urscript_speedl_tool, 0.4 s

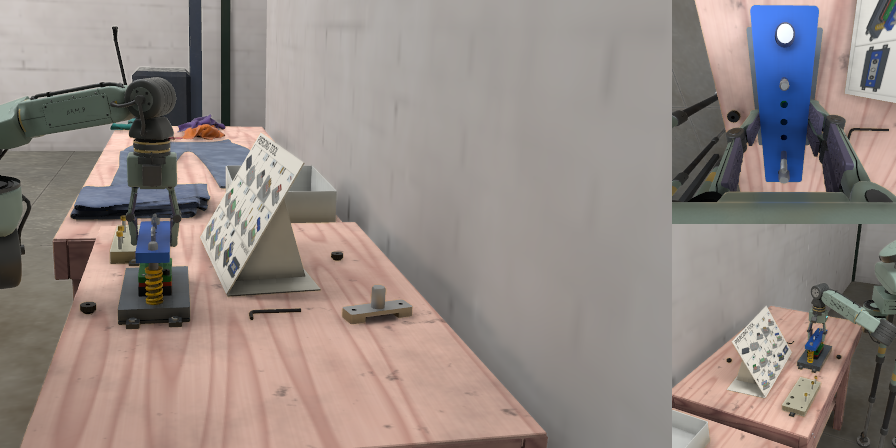R -316 371 1308, 0 100 0, 98 0 20, 56. Base. Camera 497, 1 25 97, 100 -4 0

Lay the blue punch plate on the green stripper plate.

speedl(in_tool([0.001, 0.001, 0.025, 0.00, 0.00, 0.00]), a=5)
rq_move(157)
set_base([0.000, 0.000, 0.000])
